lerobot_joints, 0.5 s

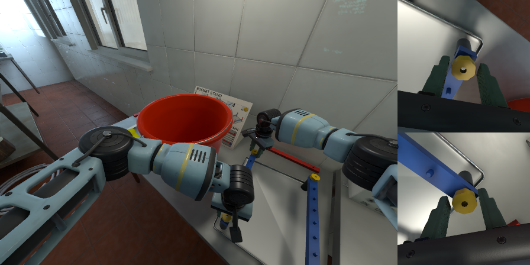R joints 104 29 -97 54 -89 77 -84, 635 -288 102, 0 0 -100, 94 33 0, 40. L joints 106 -4 -105 97 83 -77 82, 344 -96 104, -1 0 -100, 35 94 0, 40. Torso joints 443. Base. Head 0 40. Camera 178 0 616, 77 0 -64, 0 -100 0
{"right_j1.pos": 104.0, "right_j2.pos": 29.4, "right_j3.pos": -97.1, "right_j4.pos": 54.3, "right_j5.pos": -89.1, "right_j6.pos": 76.7, "right_j7.pos": -83.9, "right_grip.pos": 37, "left_j1.pos": 106.4, "left_j2.pos": -3.7, "left_j3.pos": -104.6, "left_j4.pos": 97.0, "left_j5.pos": 82.6, "left_j6.pos": -76.6, "left_j7.pos": 82.0, "left_grip.pos": 37, "t1.pos": 443.2, "forward.pos": 0.0, "left.pos": 0.0, "turn_left.pos": 0.0, "pan.pos": 0.1, "tilt.pos": 39.9}

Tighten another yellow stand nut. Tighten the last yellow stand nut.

{"right_j1.pos": 103.5, "right_j2.pos": 29.2, "right_j3.pos": -96.5, "right_j4.pos": 54.0, "right_j5.pos": -89.8, "right_j6.pos": 77.1, "right_j7.pos": -146.2, "right_grip.pos": 37, "left_j1.pos": 103.6, "left_j2.pos": -3.2, "left_j3.pos": -102.4, "left_j4.pos": 96.9, "left_j5.pos": 80.2, "left_j6.pos": -79.5, "left_j7.pos": 143.3, "left_grip.pos": 37, "t1.pos": 443.9, "forward.pos": 0.0, "left.pos": 0.1, "turn_left.pos": 0.0, "pan.pos": 0.1, "tilt.pos": 39.9}
